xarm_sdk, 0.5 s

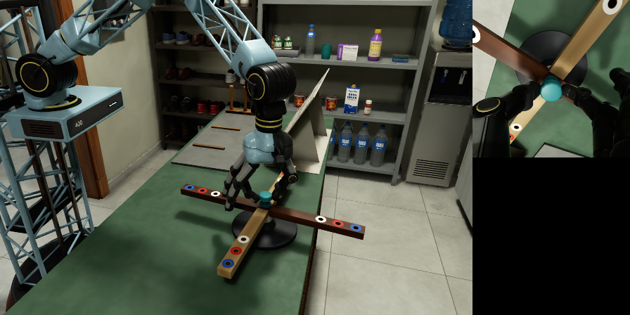R 797 -232 109, 0 1 -100, -94 -34 0, 28, tips 0 -27 175, 30 94 176, 0 24 178, -30 95 176. Base. Camera 883 -958 574, -19 87 -45, 98 21 0
arm.set_servo_cartesian([797.4, -231.8, 108.7, 179.9, 0.6, -70.0])
arm.set_gripper_position(156)
arm.move_thumb(0.0, -26.9, 175.4)
arm.move_index(30.3, 93.9, 176.0)
arm.move_middle(0.0, 24.4, 177.6)
arm.move_ring(-30.3, 94.8, 176.4)
base.move(0.0, 0.0, 0.0)

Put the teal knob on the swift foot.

arm.set_servo_cartesian([798.4, -231.8, 107.5, 179.9, 0.6, -78.6])
arm.set_gripper_position(72)
arm.move_thumb(0.0, -18.8, 173.3)
arm.move_index(30.3, 94.0, 176.0)
arm.move_middle(0.0, 12.5, 173.6)
arm.move_ring(-30.3, 94.4, 176.6)
